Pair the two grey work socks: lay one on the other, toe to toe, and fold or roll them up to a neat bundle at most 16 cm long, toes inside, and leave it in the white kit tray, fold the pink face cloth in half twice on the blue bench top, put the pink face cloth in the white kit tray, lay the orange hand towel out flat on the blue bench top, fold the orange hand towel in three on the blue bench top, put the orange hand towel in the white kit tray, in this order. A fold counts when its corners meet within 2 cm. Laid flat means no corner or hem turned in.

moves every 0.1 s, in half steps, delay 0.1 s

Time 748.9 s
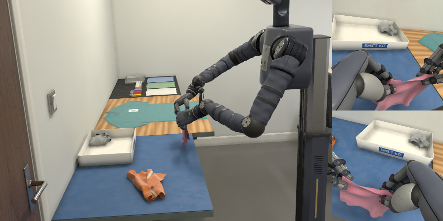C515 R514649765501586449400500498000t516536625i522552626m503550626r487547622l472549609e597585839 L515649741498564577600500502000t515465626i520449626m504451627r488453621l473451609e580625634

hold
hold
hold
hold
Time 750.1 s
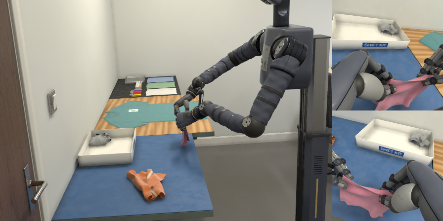C515 R513653765501587450400500497000t516536625i522552626m503550626r487547622l472549609e596587838 L513652741498564577600500502000t515465626i520449626m504451627r488453621l473451609e580625635

R477524500500500496500 L478524499499500497500
R469522501501500494500 L470522499499500495500
R467520501501500494500e464504482 L464520498500500493500
R465520500500500493500 L464520498501500491500
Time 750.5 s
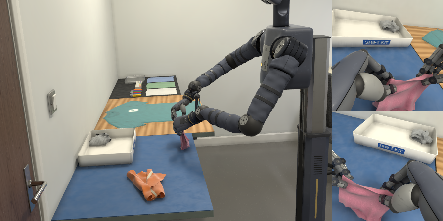C515 R508658765504587450400503497000t516536625i522552626m503550626r487547622l472549609e590589834 L508658741500565576600497502000t515465626i520449626m504451627r488453621l473451609e576623637

R463522499501500491500 L464522498501500491500
R463522499502500489500 L464522498499500490500
R463524499501500491500 L464524498499500490500
R462526501501500491500 L464526498499500490500
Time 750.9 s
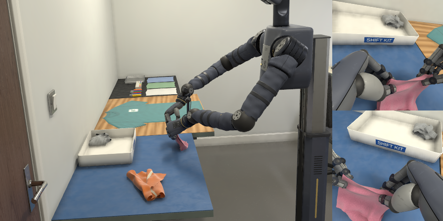C515 R500663765511586450401511497000t516536625i522552626m503550626r487547622l472549609e582592828 L500663740505564577599490502000t515465626i520449626m504451627r488453621l473451609e569618640

R462526501502502489500 L463526499500500488500
R462524501502502489500 L464526498500500488500
R463526499502500489500 L464526498500500488500
R463526499502500489500 L464526498500500488500
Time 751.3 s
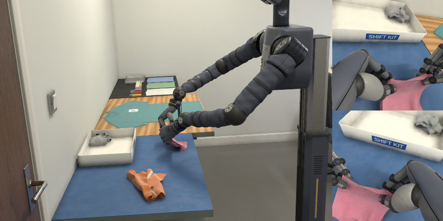C515 R492669765517585451402519498000t516536625i522552626m503550626r487547622l472549609e574595820 L493669740511563577598481502000t515465626i520449626m504451627r488453621l473451609e561612646

R462526501500500488500 L463526497500500488500
R462526501501500487500 L460526497498498487500
R463522499502500489500 L460520497499498490500
R465516500502500492500 L464516498501500491500e492484569
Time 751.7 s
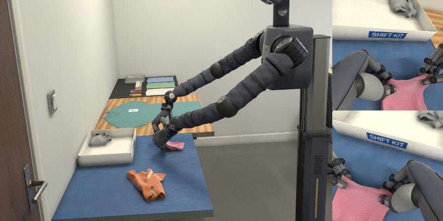C515 R484675764526583451404528497000t516536625i522551626m503550626r487547622l472549609e565599807 L484674740516562577596472502000t515465626i520449626m504451627r488453621l473451609e557607658

R469512501501502494500 L470514499500500493500e493478575
R474508501 L471506497e496470586
R479506500501500498500 L485506498498500499500e501466586
Le501476554
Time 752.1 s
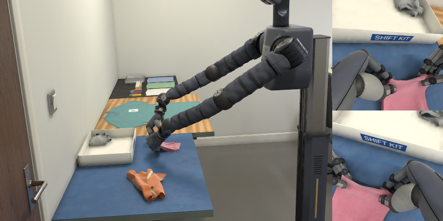C515 R478677764529582451405532498000t516536625i522551626m503550626r487547622l472549609e559599796 L478676740519561577595468502000t515465626i520449626m504451627r488453621l473451609e556601675

R497500501
L501500498
hold
hold
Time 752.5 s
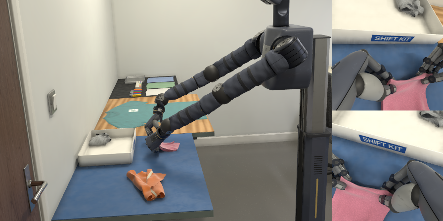C515 R477678764529582451405532498000t516536625i522551626m503550626r487547622l472549609e558599795 L478677740519561577595468502000t515465626i520449626m504451627r488453621l473451609e556600678

hold
R502498501 L498498499
R509490501502502501500 L498488496501500503500e495520453
R521482500503504502500 L511486497503504502500e498532408
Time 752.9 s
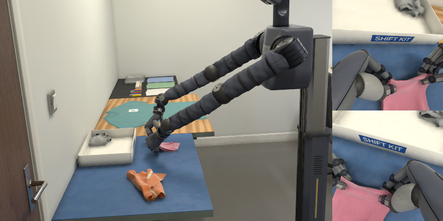C515 R477677764529583451405532498000t516536625i522551626m503550626r487547622l472549609e559598798 L477676740518561577595469502000t515465626i520449626m504451627r488453621l473451609e556602674

R526478499502504504500 L525488496503504502500e499528411
R526478499502504504500 L527488497503504502500e500516433
R526478499503504502500 L523484497505504503500
R526478499503504502500 L523486497506504501500
